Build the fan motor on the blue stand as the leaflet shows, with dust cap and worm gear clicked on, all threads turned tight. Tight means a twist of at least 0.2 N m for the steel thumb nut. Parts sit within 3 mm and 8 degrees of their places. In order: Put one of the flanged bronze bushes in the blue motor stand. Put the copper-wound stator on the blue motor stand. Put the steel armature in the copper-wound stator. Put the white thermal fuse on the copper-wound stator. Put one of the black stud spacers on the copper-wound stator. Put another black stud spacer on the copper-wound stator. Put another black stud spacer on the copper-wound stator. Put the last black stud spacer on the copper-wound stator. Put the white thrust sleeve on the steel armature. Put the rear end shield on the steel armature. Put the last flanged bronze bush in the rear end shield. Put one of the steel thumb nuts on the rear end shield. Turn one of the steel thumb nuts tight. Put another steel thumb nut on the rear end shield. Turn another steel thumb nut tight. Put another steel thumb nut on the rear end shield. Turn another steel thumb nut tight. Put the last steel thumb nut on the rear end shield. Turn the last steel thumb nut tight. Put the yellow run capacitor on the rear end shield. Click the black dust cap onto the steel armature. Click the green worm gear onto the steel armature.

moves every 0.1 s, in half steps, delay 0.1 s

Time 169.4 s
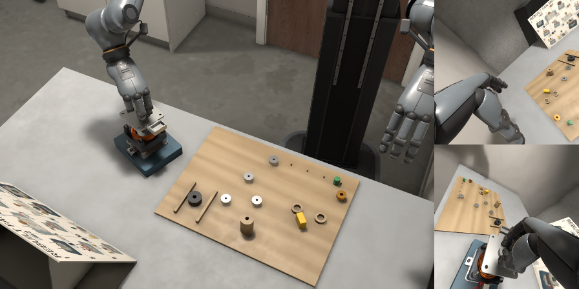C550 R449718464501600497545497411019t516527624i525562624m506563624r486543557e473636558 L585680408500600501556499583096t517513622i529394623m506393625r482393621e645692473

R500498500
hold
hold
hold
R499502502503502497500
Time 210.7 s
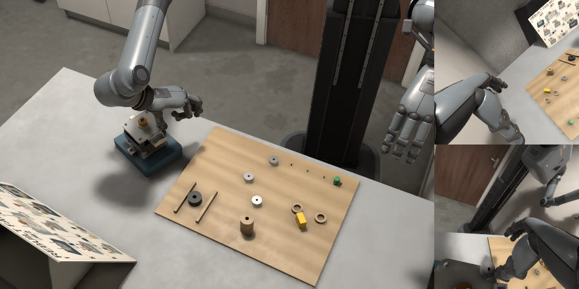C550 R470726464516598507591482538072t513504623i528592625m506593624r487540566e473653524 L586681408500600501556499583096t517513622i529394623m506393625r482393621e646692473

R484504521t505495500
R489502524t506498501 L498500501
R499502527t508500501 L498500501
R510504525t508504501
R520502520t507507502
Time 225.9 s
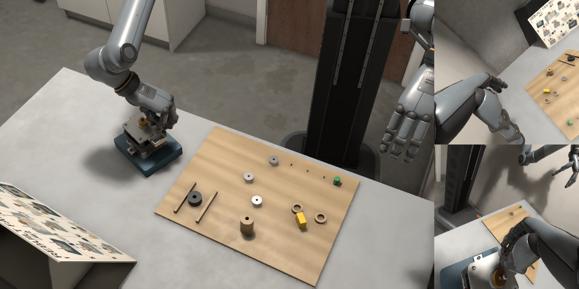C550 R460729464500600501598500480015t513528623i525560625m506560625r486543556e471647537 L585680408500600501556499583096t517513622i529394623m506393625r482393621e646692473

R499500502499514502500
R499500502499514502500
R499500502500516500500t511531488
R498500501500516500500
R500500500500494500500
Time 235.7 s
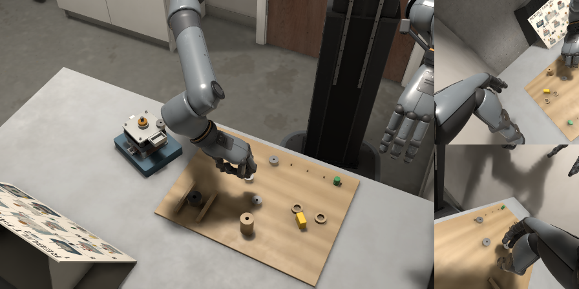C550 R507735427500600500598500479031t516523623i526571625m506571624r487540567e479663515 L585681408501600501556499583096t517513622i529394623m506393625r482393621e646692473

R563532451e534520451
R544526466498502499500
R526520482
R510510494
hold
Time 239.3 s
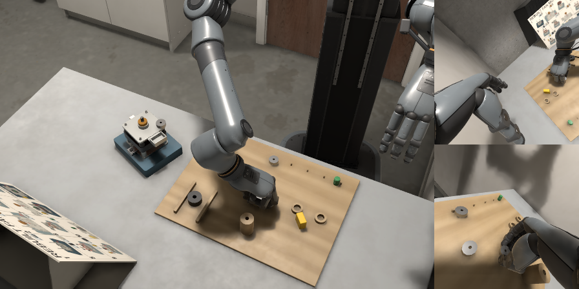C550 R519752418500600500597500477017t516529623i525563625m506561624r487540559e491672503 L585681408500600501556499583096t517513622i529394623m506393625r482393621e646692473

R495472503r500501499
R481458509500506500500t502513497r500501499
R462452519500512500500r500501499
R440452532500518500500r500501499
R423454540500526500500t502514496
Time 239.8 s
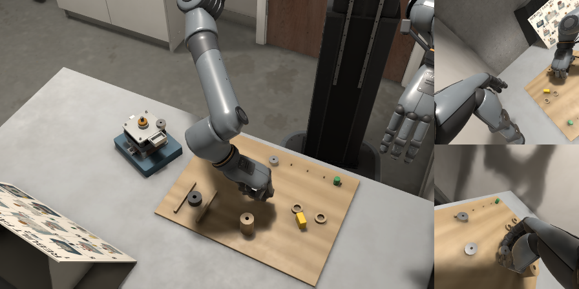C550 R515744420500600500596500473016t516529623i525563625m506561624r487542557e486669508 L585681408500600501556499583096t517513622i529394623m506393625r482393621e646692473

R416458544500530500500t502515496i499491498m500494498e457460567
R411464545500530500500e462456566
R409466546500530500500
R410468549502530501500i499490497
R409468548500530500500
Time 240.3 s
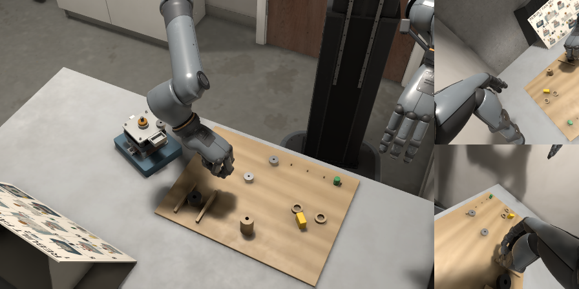C550 R495734430500600500587500451016t516529623i525563625m506561624r486543556e475659526 L585681408500600501556499583096t517513622i529394623m506393625r482393621e646692473

R409468546500530500500
R407468546500530500500
R409470546500530500500
R411480547500530500500e493460535
R411486547500528500500
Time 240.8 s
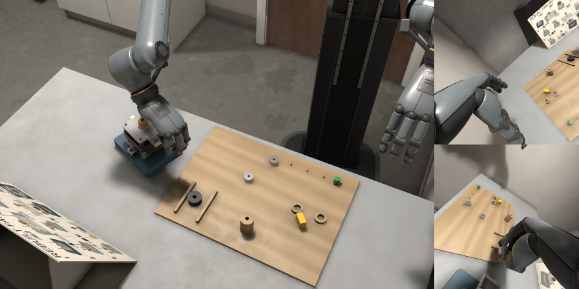C550 R467725444500600500568500426016t516529623i525563625m506561624r486543556e471648540 L585681408500600501556499583096t517513622i529394623m506393625r482393621e646692473

R421494541502522501500
R435502532502516501500
R457512522500510500500
R478516513
R493512504
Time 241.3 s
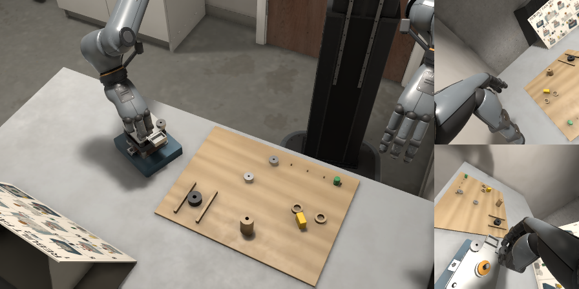C550 R448724454500600500553500415016t516529623i525563625m506561624r486543556e471644545 L585681408500600501556499583096t517513622i529394623m506393625r482393621e646692473

hold
R500500500
hold
hold
R501500498
R501502496
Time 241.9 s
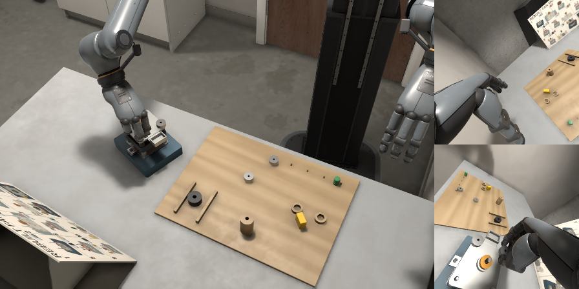C550 R447726454500600500553500415016t516529623i525563625m506561624r486543556e471645545 L585681408500600501556499583096t517513622i529394623m506393625r482393621e646692473

R501506496
R501510498
R500512500
R500512500
R500508500
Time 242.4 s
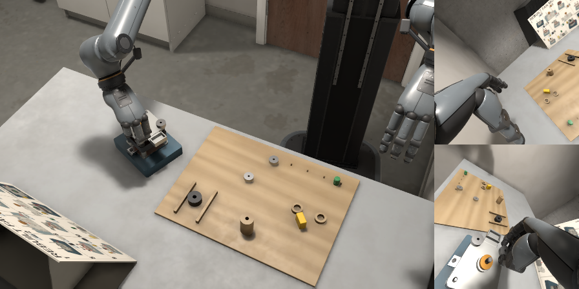C550 R447728453500600500553500415016t516529623i525563625m506561624r486543556e471647544 L585681408500600501556499583096t517513622i529394623m506393625r482393621e646692473

hold
hold
R499500502500534500500
R498500501502566501500e493444533
R498500501501570502500
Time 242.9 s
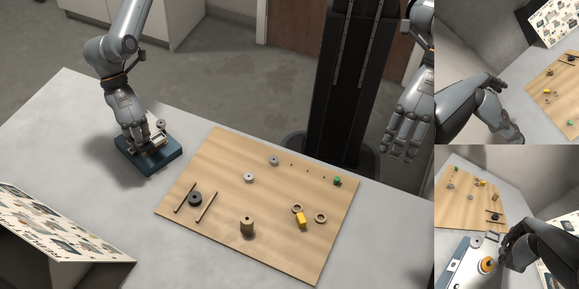C550 R447729453500600500538500407016t516529623i525563625m506560624r486543556e472646546 L585681408501600501556499583096t517513622i529394623m506393625r482393621e646692473

R497502503499562502500
R497502503498554501500e497452510
R499502502500548500500e504492518
R499502502500544500500t501507498i500495498m500497499
R499502502500542500500t501500500i500501500m500499500
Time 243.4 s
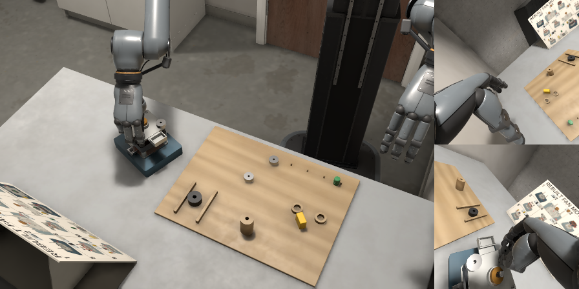C550 R447729453500600501487501401016t516529623i525563625m506561624r486543556e470634550 L585680408500600501556499583096t517513622i529394623m506393625r482393621e646692473

R499502502499532502500t500499500m500501500
R499500502499516502500t500498500i500501500m500502500
R500498500498496499500t500498500i500502500m500502500
R501494498496480499500t500497500i500502500m500502500
R501486496494470498500t500492500i501509500m500510500r500499504
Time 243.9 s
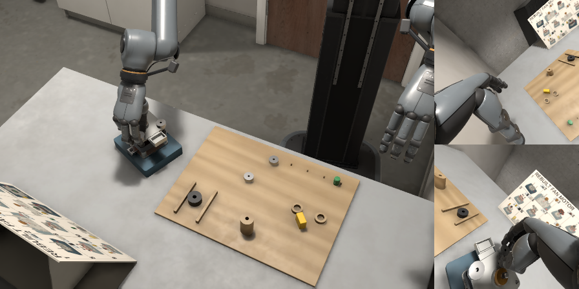C550 R447729454500600500473500404022t516527623i525566625m506563625r486543556e472640555 L585681408500600501556499583096t517513622i529394623m506393625r482393621e646692474

R502482494492466498500t501488500i501513500m500515500r500498506
R500482494492468500500t501484500i501515500m500518500r500498507e490456475
R501484490494468500500t500483500i501516499m500517499r500499505e497498489
R504490493494466498500t500485500i501514500m500514500r500500504e501532502
R506492493494466498500i501509500m500509500e504548507
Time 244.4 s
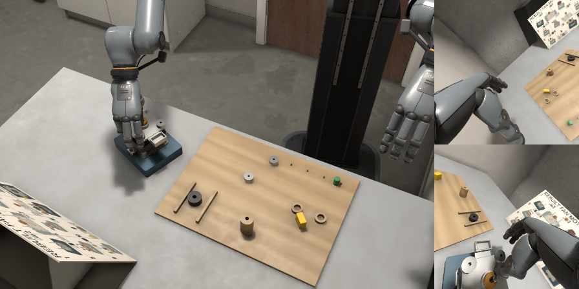C550 R447725451501600493502493400062t517507624i527586625m506586624r487540564e470630549 L585681408500600501556499583096t517513622i529394623m506393625r482393621e646692473

R505496495494466498500t500496500
R503496495492466498500r500500501
R502494492492466498500
R502496492494466500500
R502498492494468500500
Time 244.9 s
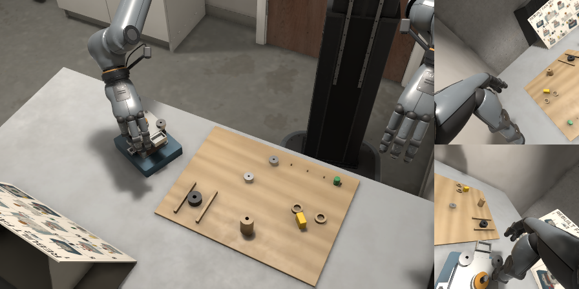C550 R448723450506599488533487407075t517501624i528593625m506592625r487540567e472644550 L585681408500600501556499583096t517513622i529394623m506393625r482393621e646692473

R502504492494468498500
R502510494494474498500
R501514498
R500512500
R502506501
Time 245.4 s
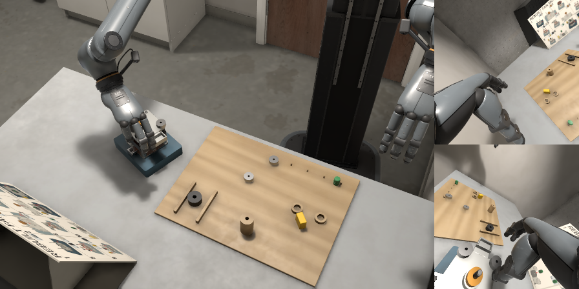C550 R448726448509598485552483416075t517501624i528593625m506592625r487540567e473652544 L585681408501600501556499583096t517513622i529394623m506393625r482393621e646692474

hold
hold
hold
R515504498
R530506496
R533504494
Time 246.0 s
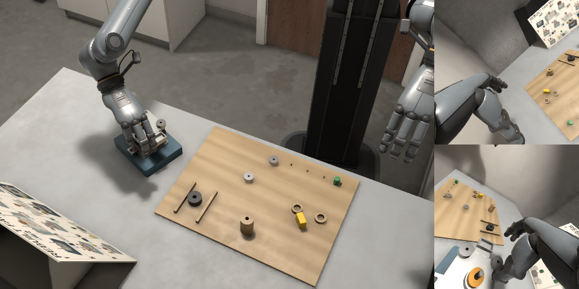C550 R450726448509598485551483416075t517500624i528593625m506592625r487540567e473653544 L585681408501600501556499583096t517513622i529394623m506393625r482393621e646692473

R530500489t502503501e497492503
R523498483t502506501
R515496475t502508501
R504496470t500510501
R494498469t498510501 L502500499
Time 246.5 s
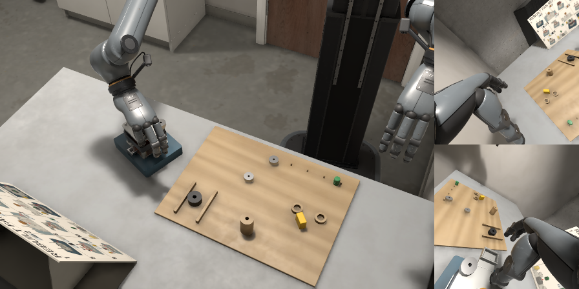C550 R456727446509599486551483416081t518495623i528593625m506592625r487540567e473652545 L585680409501600501556499583096t517513622i529394623m506393625r482393621e646692473

R483500477t495508501
R473502485t492506500 L499502498
R470502496t492501500 L494502498
R473502507t494497499 L496500501
R481502518t496494499
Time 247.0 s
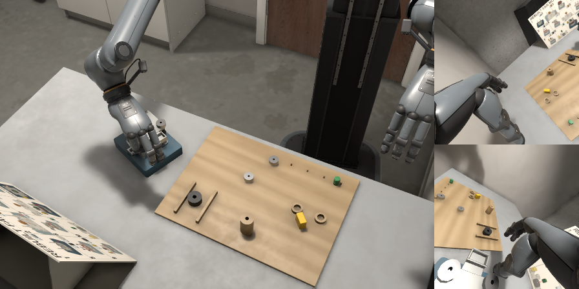C550 R453727440509599485551483416067t518509624i528593625m506592625r487540567e473654539 L586681408500600501556499583096t517513622i529394623m506393625r482393621e646692473

R489500526t499492499
R497500528t501490499
R507500527t504488499
R519502524t507489500
R527500515t509493500
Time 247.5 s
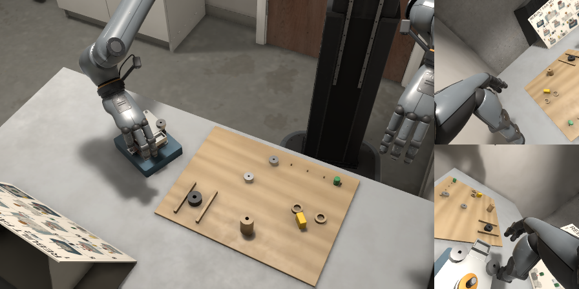C550 R449727445508599485552483416073t509503623i528593625m506592625r487540567e473654542 L585681408501600501556499583096t517513622i529394623m506393625r482393621e646692473

R529496501t509498501
R525498490500500500500t506501501
R519498482t501504501 L503502497
R513498476t499506501e495496486
R500498475t498506501
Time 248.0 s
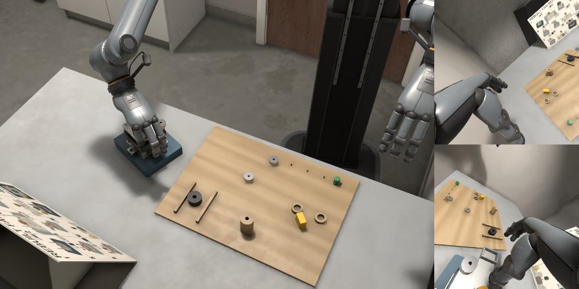C550 R456727446509599485552483416080t520495623i528593625m506592625r487540567e473652545 L585681408500600501556499583096t517513622i529394623m506393625r482393621e646692473

R492498475t496507501
R483500479t494507500
R473502485t492507500
R467502493t490503499
R469502508t490498499 L494500500
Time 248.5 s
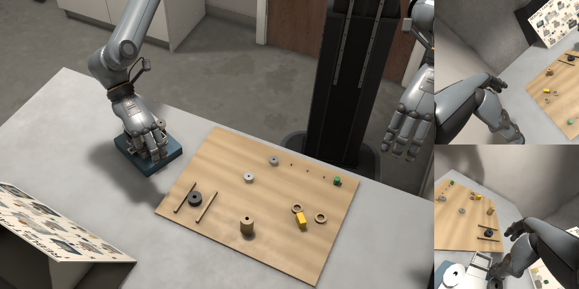C550 R455727441509598485551483416072t524504624i528593625m506592625r487540567e473654540 L586680409500600501556499583096t517513622i529394623m506393625r482393621e646692473

R476502519t493495499
R485500525t495492499
R496500530t499490499 L499498502
R507502529t502489500
R515502523t505490500
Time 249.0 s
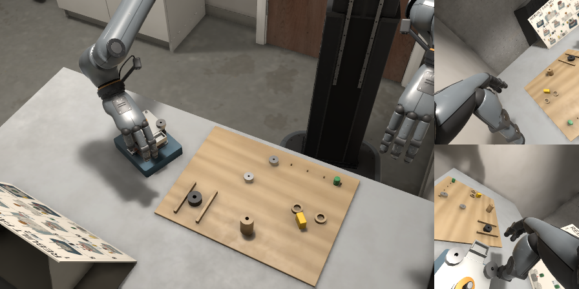C550 R450727443509598485552483416068t510508623i528593625m506592625r487540567e473654541 L585681408501600501556499583096t517513622i529394623m506393625r482393621e646692473

R523504514t508494500 L502500501
R526500503t509499501 L504500501
R525498492t507502501
R519496482t504504501 L504500499
R513496476t502507501
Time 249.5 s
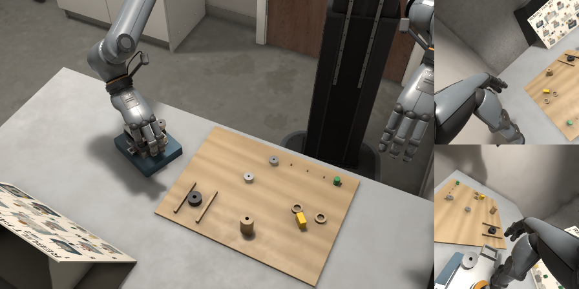C550 R454727447509599485552483416083t517493623i528593625m506592625r487540567e473652546 L585680409500600501556499583096t517513622i529394623m506393625r482393621e645692473

R503498474t500507501
R492500475t498509501
R482500481t495508501
R475502485t494507501
R468504496t492503500 L497502497
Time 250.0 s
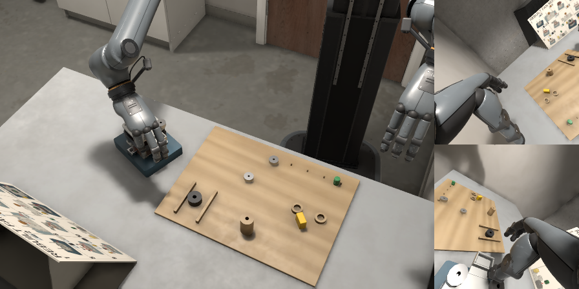C550 R456726442509599486551483416076t526499624i528593625m506592625r487540567e473654541 L586680409500600501556499583096t517513622i529394623m506393625r482393621e646692473

R469504508t491499499 L494500498
R478502519t491495499e498492501
R487502526t493492499
R494500531t497489499 L499500504
R504502532t500487499
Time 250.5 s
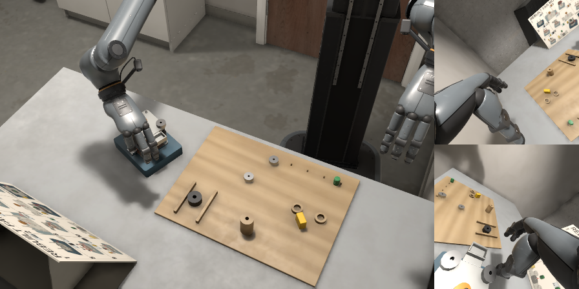C550 R450727442509598485552482416065t512511624i528593625m506592625r487540567e473654540 L585680408501600501556499583096t517513622i529394623m506393625r482393621e646692473

R514502526t504486499
R522504518t507488499
R528504505t510494500 L504498501
R526502495t509499501
R521498483t506502501
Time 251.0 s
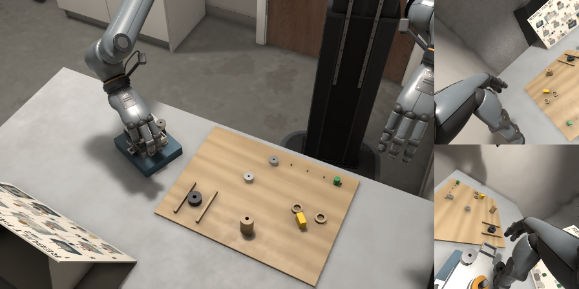C550 R453727448509599485552483416082t514494622i528593625m506592625r487540567e473652545 L585680409501600501556499583096t517513622i529394623m506393625r482393621e645692473

R513496476t503504501 L502500499
R503498474t501505501
R492500475t498506501
R482502481t496507501
R474502487t495508501 L499502498
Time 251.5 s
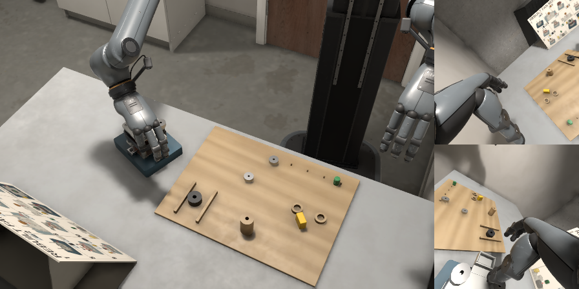C550 R456726443509599486551483416081t525495623i528593625m506592625r487540567e473653542 L586680409500600501556499583096t517513622i529394623m506393625r482393621e646692473

R468504496t489506500
R465504505t487501499 L492502498
R474504518t489496499 L494500500
R485502527t492492499
R494500531t496489499
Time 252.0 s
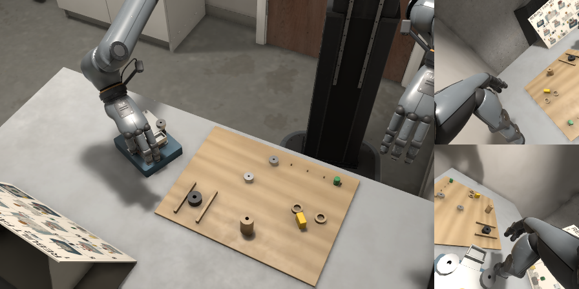C550 R451727440509598485551483416065t518511624i528593625m506592625r487540567e473654539 L586681408500600501556499583096t517513622i529394623m506393625r482393621e646692473

R502500532t500487499e498486522
R499500529t503487500e497486518
R494500523t506490500
R494498509t506497500
Rt504503501
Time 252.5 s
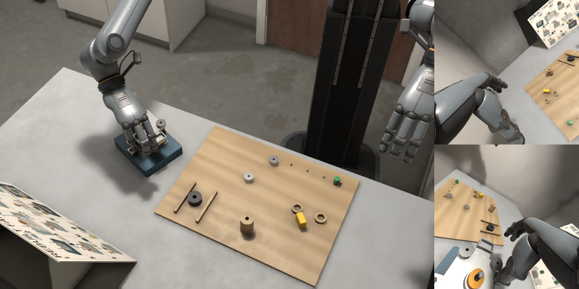C550 R449726448509599485552483416079t513497623i528593625m506592625r487540567e473652544 L585681409500600501556499583096t517513622i529394623m506393625r482393621e646692473

R501500498t502505501 L502500499
hold
R504500499
R518502496
R531506494
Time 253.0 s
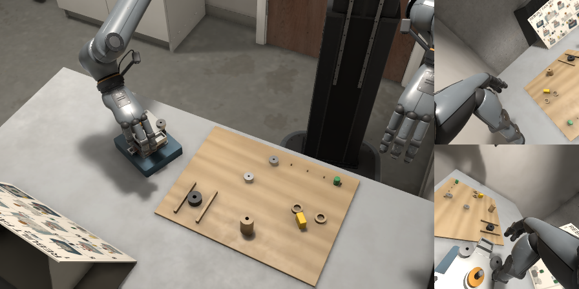C550 R449726448509599485552483416075t516501624i528593625m506592625r487540567e473652544 L585680408500600501556499583096t517513622i529394623m506393625r482393621e646692473

R533504492
R530502489t503505501
R521500483t503508501
R514498477t502510501
R517496476t500511501
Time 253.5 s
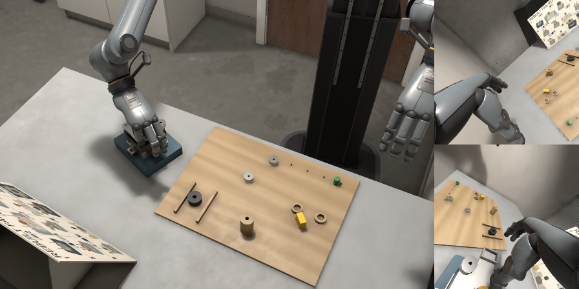C550 R456726446508599486552483416081t518495623i528593625m506592625r487540567e473651545 L585680409500600501556499583096t517513622i529394623m506393625r482393621e646692473

R515494481t498507501i500499500m500497500
R507492496504500501500t498507500i499493500m500492500
R494488507505500503500t499509500i499490500m500488500
R486486515507500504500t499510500i499490500m500488500 L499498502
R480488522509500505500t500510500i499490500m500488500
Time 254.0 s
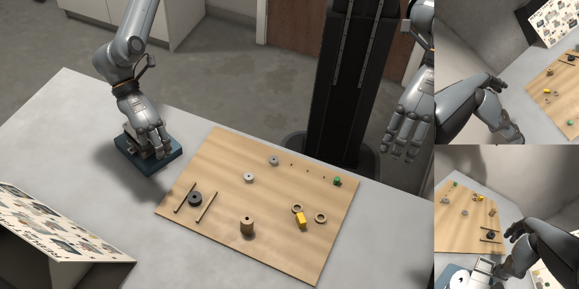C550 R458725443508599488552485416061t517508624i527586625m506585625r487540567e472650544 L586681408501600501556499583096t517513622i529394623m506393625r482393621e646692473

R477490523509500506500t500509500i499489500m500488500
R478494521507500506500t500509500i499489500m500495500e495474505
R478496521507500504500t500504500m500496500
R478498521509500505500t500503500
R476504520509500505500i500498499 L500500500
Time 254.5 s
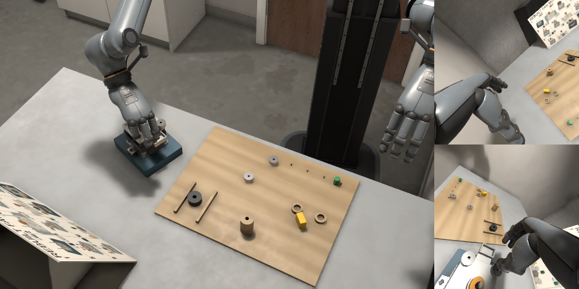C550 R452722449503600495552494415033t517521624i526570625m506571625r487540567e471644545 L585680408501600501556499583096t517513622i529394623m506393625r482393621e646692473

R478508521507500504500t500507499i500496499m500496499r500500499
R488512513t500502500i500500499m500499500r500499500
R495514505i500501500m500501500r500500501
R500510500r500500501
Rm500501500
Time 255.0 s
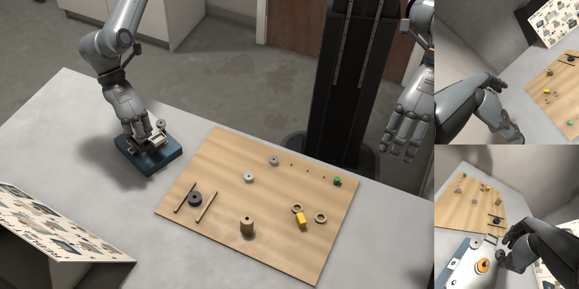C550 R447725453500600500552500415027t517525624i525568624m506568625r487540567e471644545 L585680408501600501556499583096t517513622i529394623m506393625r482393621e646692473

hold
hold
R500506500
R500512500
R500518500
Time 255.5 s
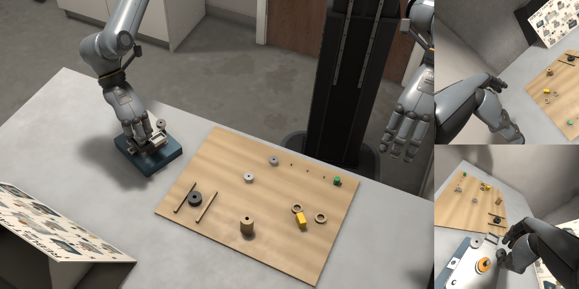C550 R447726453500600500552500415028t517524624i526569624m506569625r487540567e471645544 L585680408500600501556499583096t517513622i529394623m506393625r482393621e646692473

R500518500
R500512500
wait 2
Rt500504500i500498500m500497500
Rt500506500i500496500m500495500
Rt500506500m500495500
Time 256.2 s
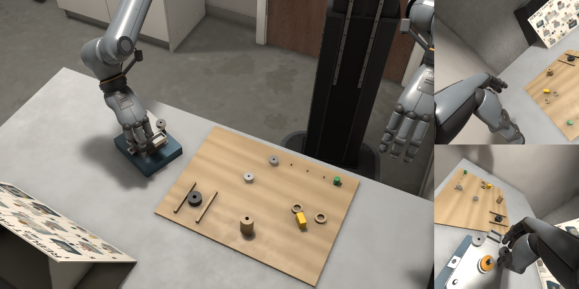C550 R447729453500600500552500415027t517525624i525568624m506569625r487540567e471647544 L585680408500600501556499583096t517513622i529394623m506393625r482393621e646692473

Rt500500499i500496500m500495500
Ri500496500m500495500
Ri500496500
Rt501511498i500498499m500498498r500500499
Rt501518496i500497498m500496497r500500497
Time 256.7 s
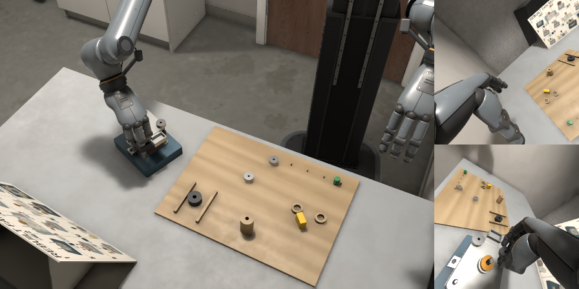C550 R447729453500600500552500415020t517526623i525563625m506562625r487540567e471647544 L585680408500600501556499583096t517513622i529394623m506393625r482393621e646692473

Rt502521494i500495498m500494497
Rt502521494i499493498m500492497r500500497
R503498497500506500500t502522493i499491497m500490496r500500497
R501498496502534501500t503523492i499489497m500489495r500500497
R501500496501560502500i499490497r500500497
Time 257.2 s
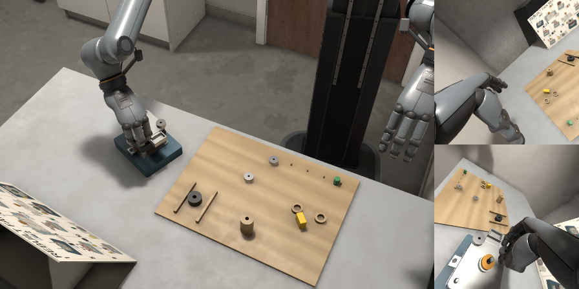C550 R447729454500600500551500414016t517530623i525563624m506562624r487540563e471647544 L585680409501600501556499583096t517513622i529394623m506393625r482393621e646692473

R501498498499562502500t503524492m500490496r500500497e492432521
R499498498498550501500 L502500499
R497500497500544500500r500501497
R496500499500542500500
R501500498498544499500e505504520 L498502499
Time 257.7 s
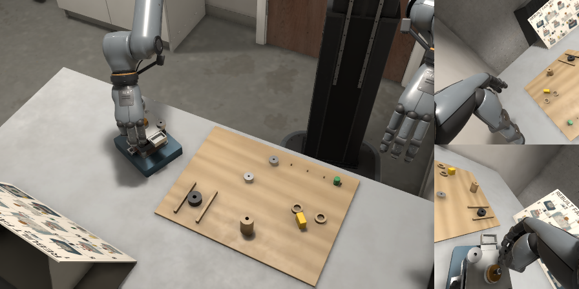C550 R447729453500600501504501400015t517530623i525562624m506561624r487541559e470633548 L586680408500600501556499583096t517513622i529394623m506393625r482393621e646692473

R503502497498550499500r500501499e517562546
R501502498498560499500e529600555 L498500501
R498500501499566502500
R498502501501576502500
R498502501500594500500
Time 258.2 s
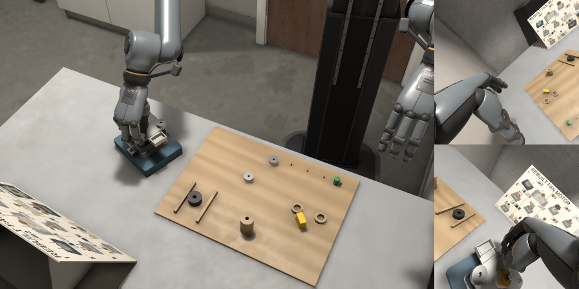C550 R448729453500600500457500410015t516530623i525562624m506562624r487542557e475648557 L585680409501600501556499583096t517513622i529394623m506393625r482393621e646692473

R499502502500594500500e545604479
R499502502499570502500
R499502502502542501500t502513496i500494498m500494497
R499502502502520501500t500501500i500499500m500499500
Rt500499500i500501500m500501500
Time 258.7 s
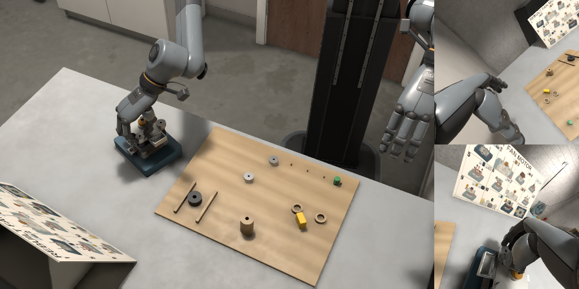C550 R447729453500600500410500456016t516530623i525563624m506562624r487542557e483668553 L585680408501600501556499583096t517513622i529394623m506393625r482393621e646692473

Rt500499500i500501500m500501500
Rt500499500i500502500m500502500
Rt500498500i500502500m500502500
Rt500497500i500503500m500503500
hold
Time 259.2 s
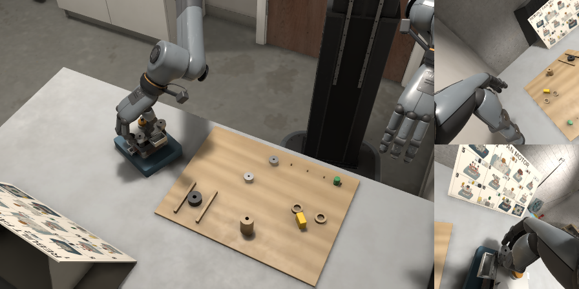C550 R447729453500600500409500458022t516527624i525566624m506565625r487542557e484669553 L585681408501600501556499583096t517513622i529394623m506393625r482393621e646692473

Rr500500501
Ri500499500m500501500r500499505
R500498500500484500500t501500500i500499500r500499505
R500496500500454500500i500500501r500499505
R500496500501424498500i500501500r500499505
